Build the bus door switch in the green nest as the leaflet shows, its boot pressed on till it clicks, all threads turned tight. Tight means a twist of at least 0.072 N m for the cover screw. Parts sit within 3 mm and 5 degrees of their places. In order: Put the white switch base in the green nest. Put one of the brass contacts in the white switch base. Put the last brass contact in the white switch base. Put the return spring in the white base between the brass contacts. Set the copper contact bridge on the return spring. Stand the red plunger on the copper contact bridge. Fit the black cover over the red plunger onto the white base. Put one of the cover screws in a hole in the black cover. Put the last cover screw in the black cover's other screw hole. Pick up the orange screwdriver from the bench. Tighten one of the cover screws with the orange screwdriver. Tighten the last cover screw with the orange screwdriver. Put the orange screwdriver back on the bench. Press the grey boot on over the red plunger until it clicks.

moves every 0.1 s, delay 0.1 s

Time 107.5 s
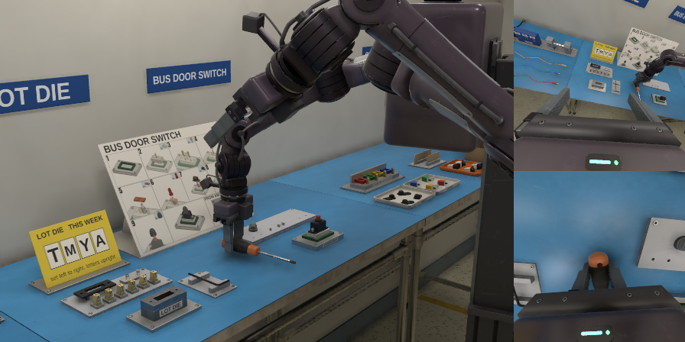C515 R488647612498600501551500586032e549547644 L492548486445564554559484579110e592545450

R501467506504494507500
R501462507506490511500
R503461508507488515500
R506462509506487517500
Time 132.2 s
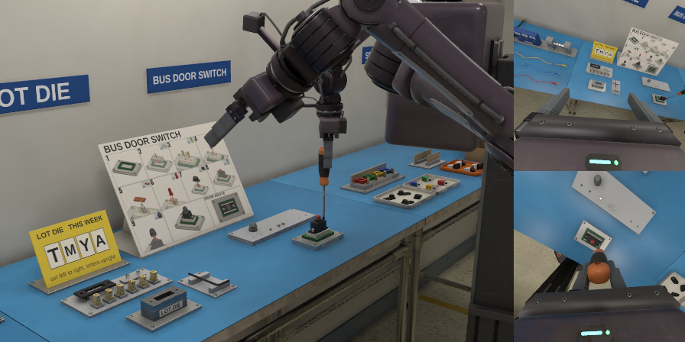C515 R548603640500600501486499599031e595500685 L492548486445564554559484579110e592544450

R500500502500442500500
R500500502500442500500
R500499501500443500500e500503500
R498500501500447499500
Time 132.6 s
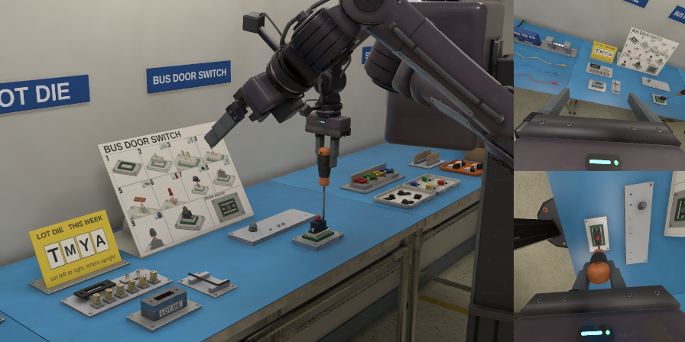C515 R547603641500600501415500552031e596500685 L493548486445564554559484579110e592544450

R500503501500466500500
R501506500500492500500
R502505500500522500500
R504502500500545501500
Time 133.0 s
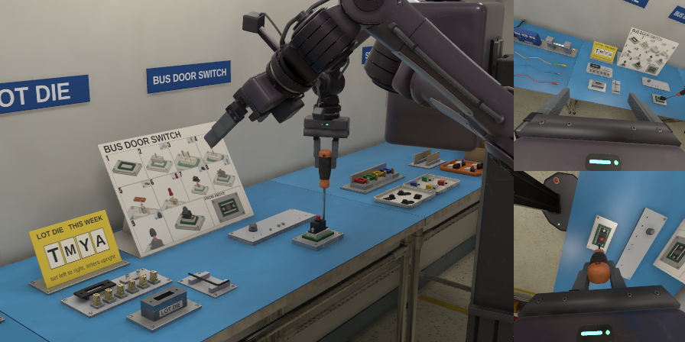C515 R547604641501600500408500539031e594502685 L493548486445564554559484579110e592544450

R504501500500555501500
R504501500500557501500
R503501499500557501500e499506500
R501501498501558500500
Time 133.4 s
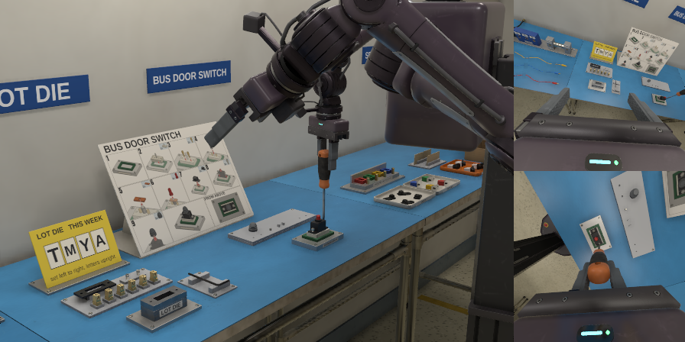C515 R548605640500600500467500594031e596505687 L493548486445564554559484579110e592544450

R501501499500558500500
R502501500500557501500e499501499
R501501499501557501500
R501501498501558501500e496500499
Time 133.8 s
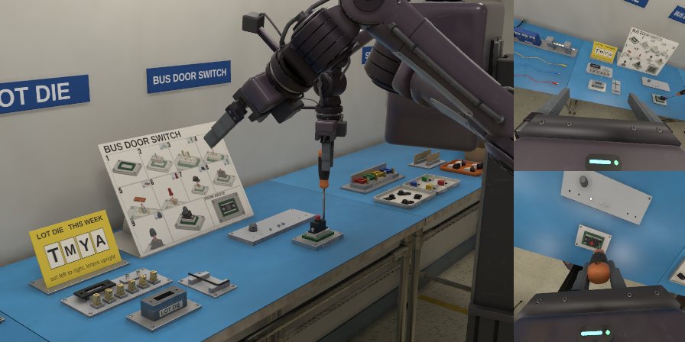C515 R548605639500600500550500587031e595506687 L493548486445564554559484579110e592544450

R501501499501557501500
R499501501500557500500
R499501501500557500500
R499501500501558500500e495504500
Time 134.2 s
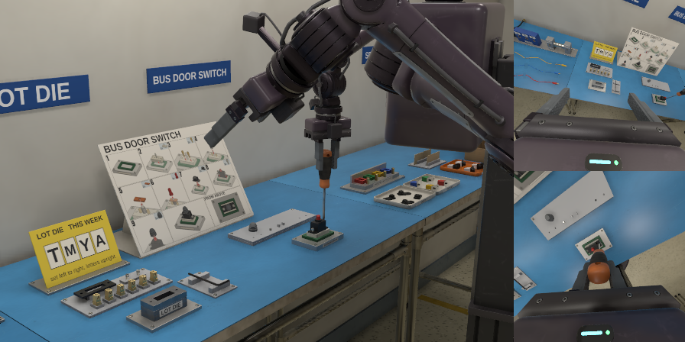C515 R547605638500600500598500519031e595509687 L492548486445564554559484579110e592545450

R499501501501557500500
R501501501501557501500
R501501501501557501500e498505500
R500501503500557500500
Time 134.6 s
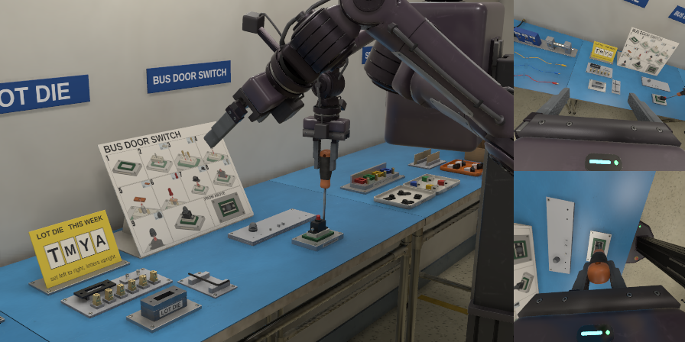C515 R546605638499600501579501438031e594511687 L493548486445564554559484579110e592544450

R500501503500557500500e498496499
R500501503500558500500e497494498
R501501503500557500500
R501501503500553500500e501503501
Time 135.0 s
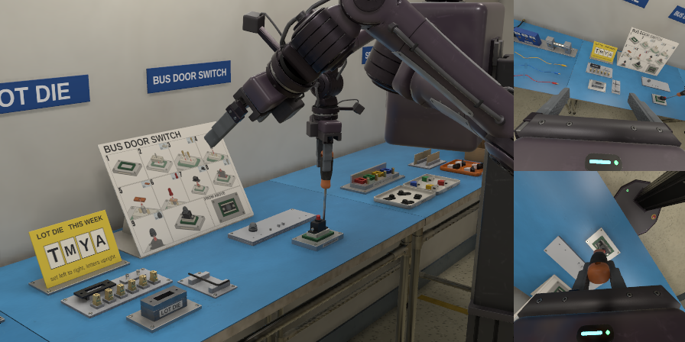C515 R545605639500600501505501400031e594510687 L493548486445564554559484579110e592544450

R502501502500534500500
hold
R502501501
hold
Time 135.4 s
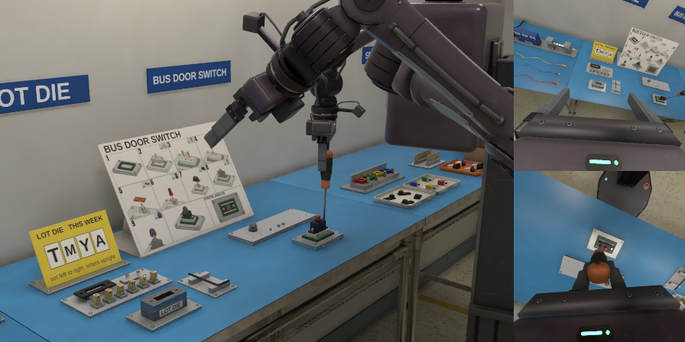C515 R545605639500600501475501403031e594511687 L493548486445564554559484579110e592545450

hold
R502497500
R502494500500496500500
R502495500500476500500
R502497499500454500500e499494499
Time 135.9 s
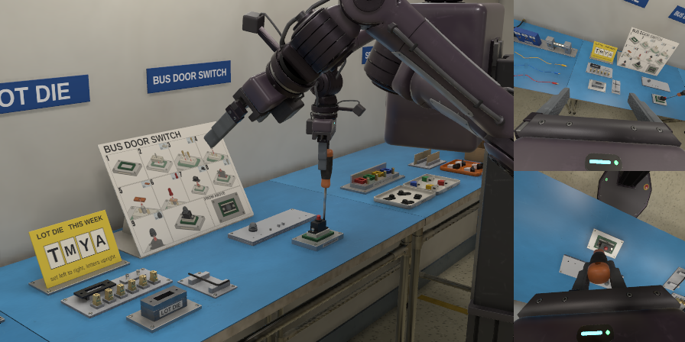C515 R545603639500600501482501402031e595510687 L492548486445564554559484579110e592545450

R503499498500444500500
R503499498500443500500e497494497
R503500499500443500500
R503499499500442500500e498494497
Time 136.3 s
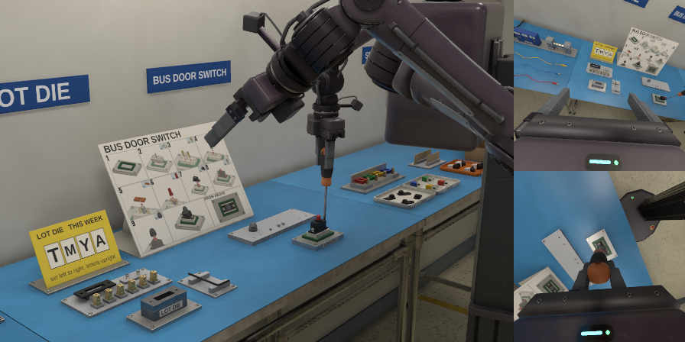C515 R546603639500600501561500420031e594508687 L493548486445564554559484579110e592544450

R504499500500442500500
R504499500500442500500
R505500499501442500500e499493498
R504500500501443500500e498491497
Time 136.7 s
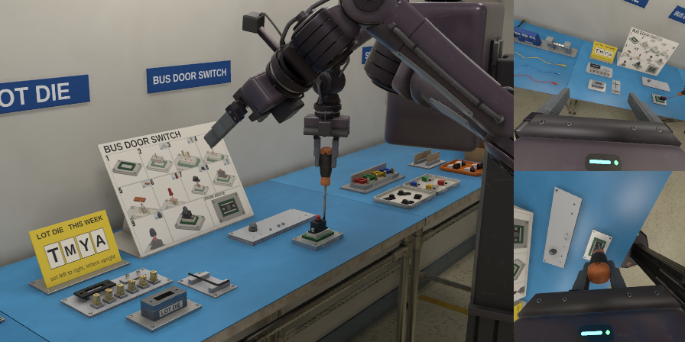C515 R547603638500600500600500496031e594505686 L493548486445564554559484579110e592545450

R502499502500443499500e500492498
R502499502500442499500
R503499503500442500500
R503499503500442500500e502494499
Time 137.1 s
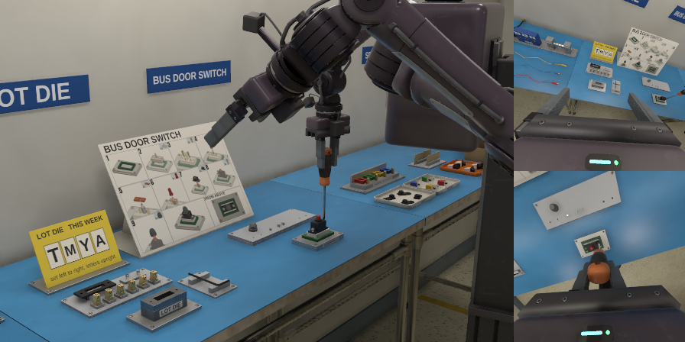C515 R548603639500600501567499574031e595503686 L492548486445564554559484579110e592545450

R503500503500442500500
R502500503500442500500
R501499502500443500500
R500499502500443500500e501501500
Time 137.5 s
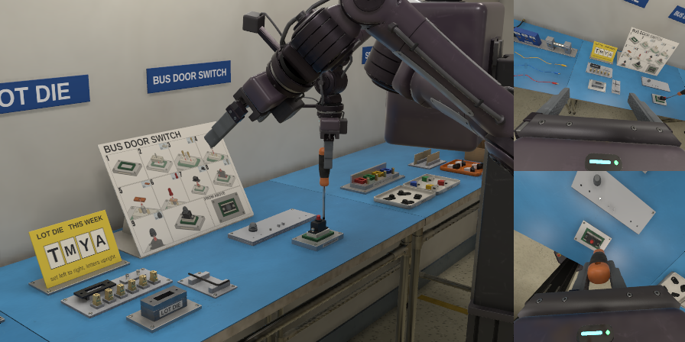C515 R548603640500600501486499599031e596501685 L493548486445564554559484579110e592544450

R498499502500442499500
R498499502500442499500
R499499501500442500500
R499500500500446500500e499503501
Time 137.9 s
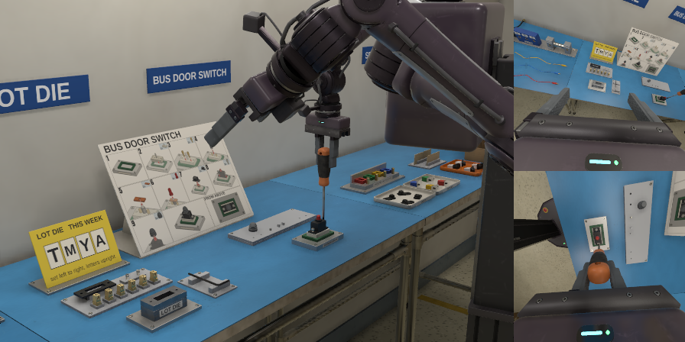C515 R547603641500600501415500553031e595500685 L492548486445564554559484579110e592545450

R501503501500466500500
R502507501500492500500
R502505500500523500500
R504501501500547501500
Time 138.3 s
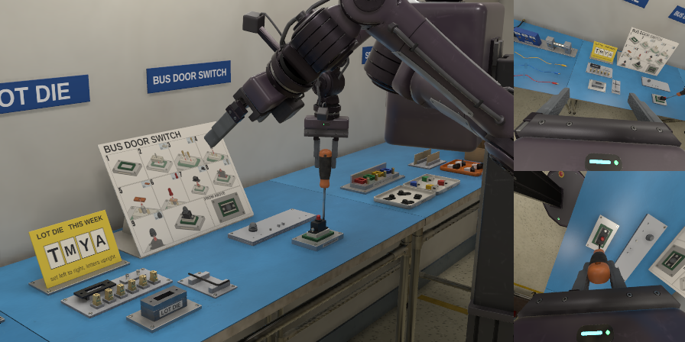C515 R547605641500600500402500521031e595503686 L493548486445564554559484579110e592545450

R504501500500557501500
R504501500500558501500
R502501500500559500500e498505500
R502501500500559500500
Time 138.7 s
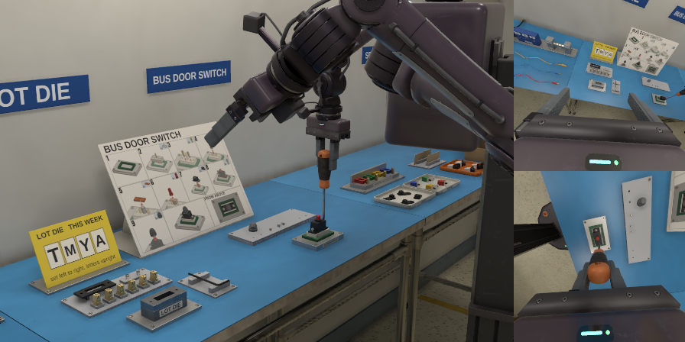C515 R548605640500600500450500587031e596506687 L493548486445564554559484579110e592545450

R503501498501559501500e496500498
R502501498501559501500
R500501498501559500500
R500502499501559500500e496505501
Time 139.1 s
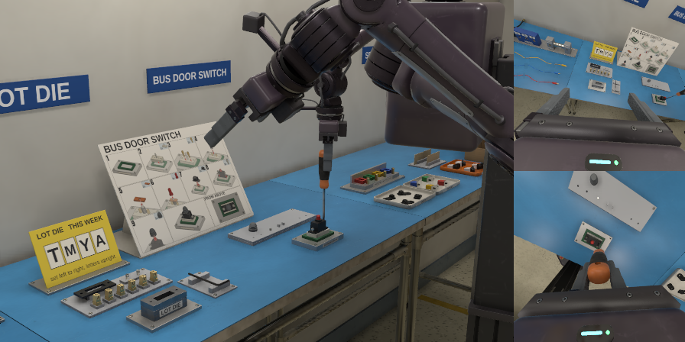C515 R548605639500600500536500593031e595507687 L493548486445564554559484579110e592544450

R501502499501559501500
R500502499501559501500e498503501
R501502501500559501500
R499502502500559500500
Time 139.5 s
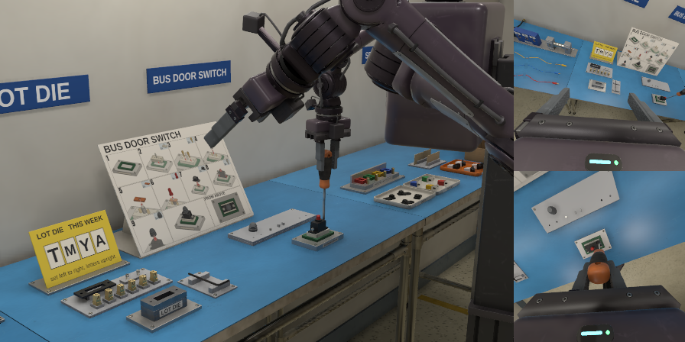C515 R547605638500600500595500532031e595509687 L493548486445564554559484579110e592545450

R499502502500559500500e497504500
R499502501501559500500
R500502501501559500500
R500502502501559500500e496497499
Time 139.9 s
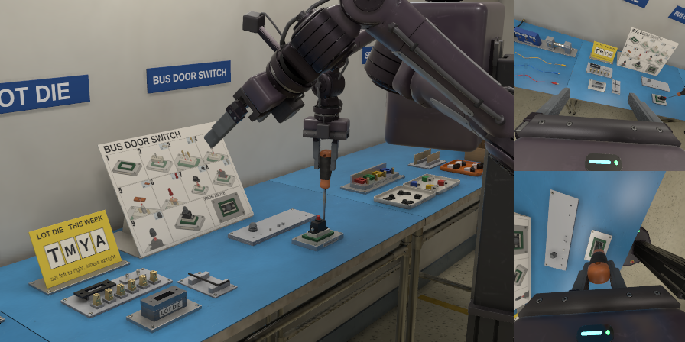C515 R546605638500600500585500447031e594511687 L493548486445564554559484579110e592544450

R500502503500559500500e497495498
R500502503500559500500
R502502503500559501500e502505501
R503502503500555501500
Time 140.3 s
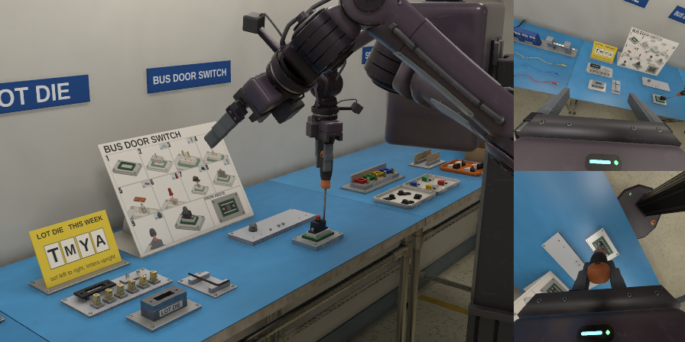C515 R545605639500600501513501401031e594511687 L493548486445564554559484579110e592545450

R502502502500535500500
R502502501500513500500
hold
hold
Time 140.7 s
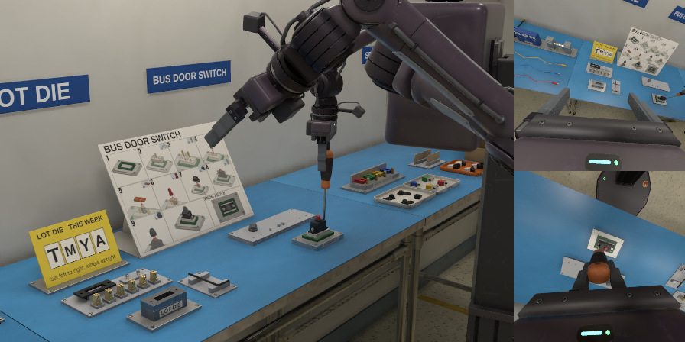C515 R545605639500600501471501404031e595512688 L493548486445564554559484579110e592545450

R502498501e500494499
R502495501500496500500e500488498
R502494500500476500500e498486496
R501497498500454499500e496489497
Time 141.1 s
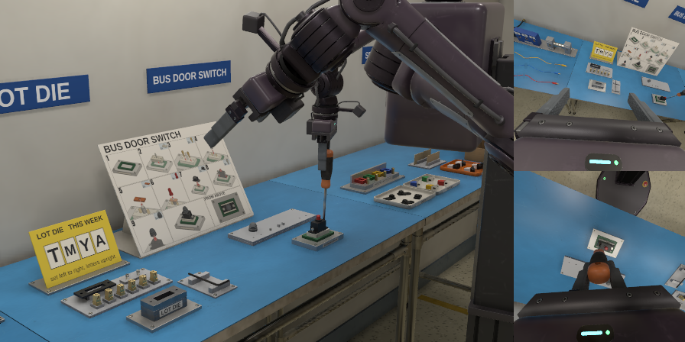C515 R545604640500600501478501402031e595508687 L492548486445564554559484579110e592544450

R501499498500444499500
R503499498500443500500
R503499499500443500500e499493498
R504500500500442500500
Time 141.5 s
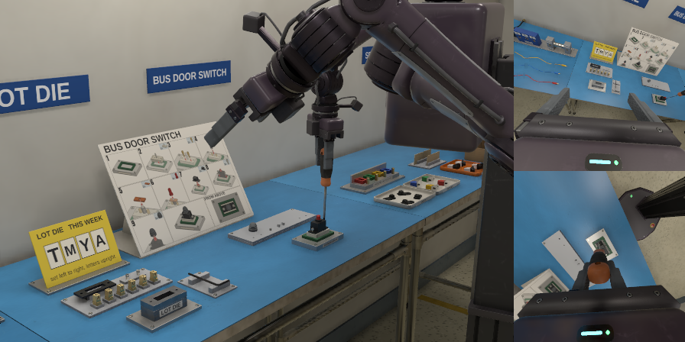C515 R546603639500600500557500418031e594505686 L492548486445564554559484579110e592545450

R504500499500442500500
R504499500500443500500
R504499499501443500500
R504499499501442500500
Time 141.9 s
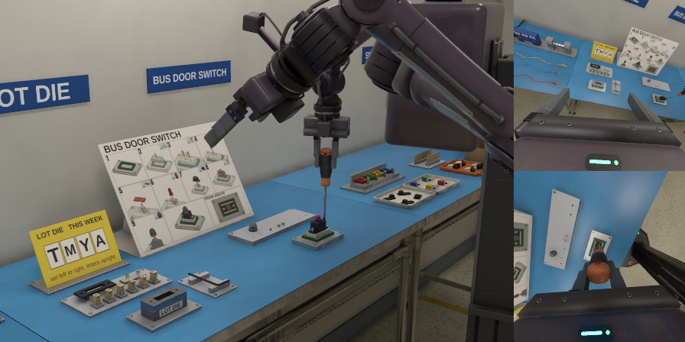C515 R547603638500600500600500491031e594504686 L493548486445564554559484579110e592545450

R504499502500442500500e501495498
R503500502500442499500e501492499
R503500503500442500500
R503500503500443500500e502493498
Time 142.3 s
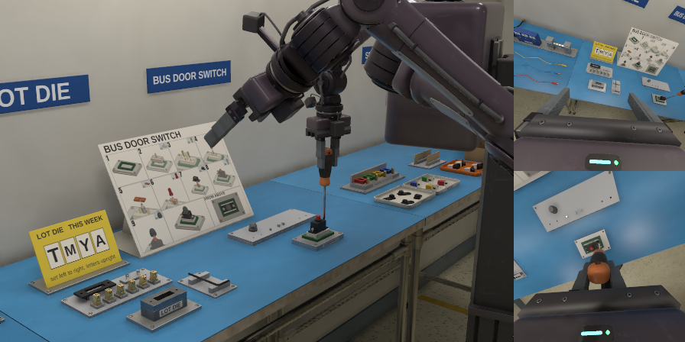C515 R548603639500600501570499571031e595502685 L493548486445564554559484579110e592544450

R502499503500443500500
R500499503500442499500
R500499503500442499500
R501499502500442500500e502505502
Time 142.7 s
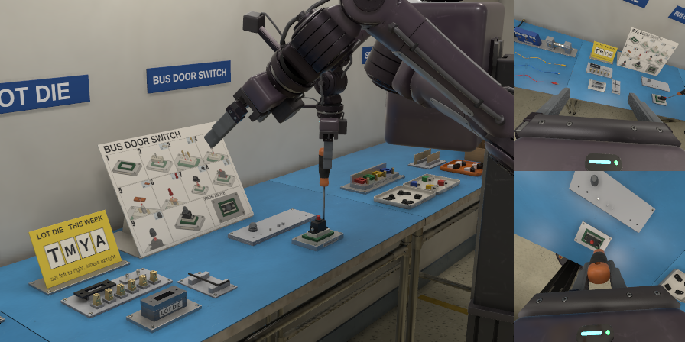C515 R548603640500600501490499600031e595499685 L493548486445564554559484579110e592545450

R500499502500442500500
R501500502500442500500
R499500501500443500500
R499500501500447500500
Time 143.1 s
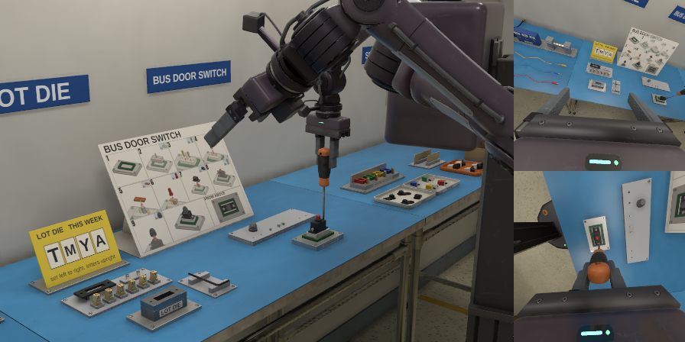C515 R547603641500600501417500556031e595500685 L493548486445564554559484579110e592544450

R500503501500466500500
R501506500500492500500e498510502
R502504500500522500500e501516505
R502502500500545500500e502513505
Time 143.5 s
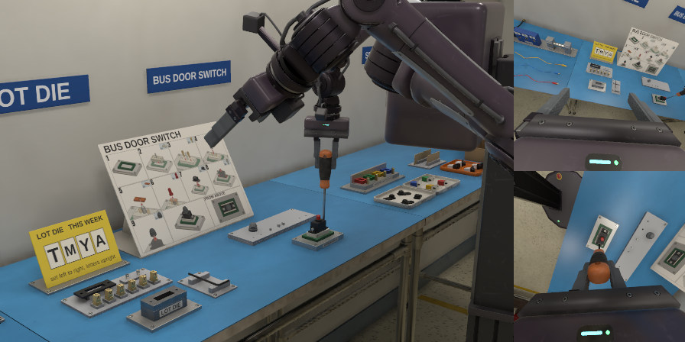C515 R547605641500600501403500526031e595503686 L493548486445564554559484579110e592545450

R504502500500555501500
R504502500500557501500
R503502499500557501500e501507502
R503502499500558501500e499499499
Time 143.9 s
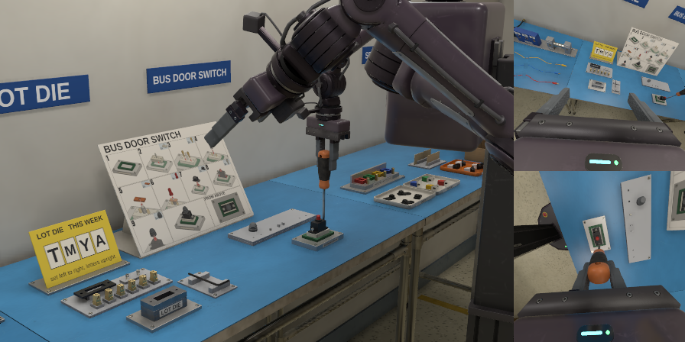C515 R548605640500600500451500587031e596507687 L493548486445564554559484579110e592544450

R502502498501558501500
R502502497501558501500
R502502499500557501500e499505500
R501502499500557501500
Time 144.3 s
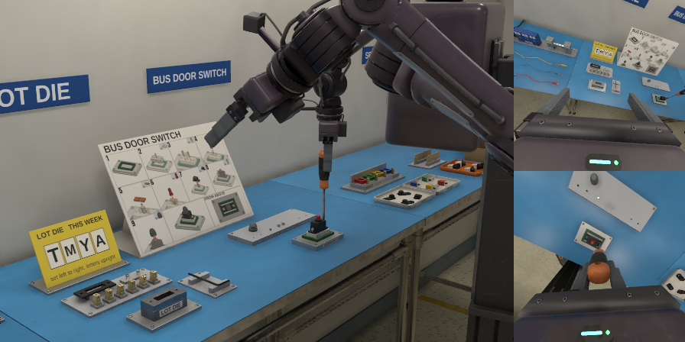C515 R548605639500600501534499594031e595507687 L493548486445564554559484579110e592545450

R499502500500558500500
R499502500500558500500
R500502501500558501500e499503500
R500502500501557501500
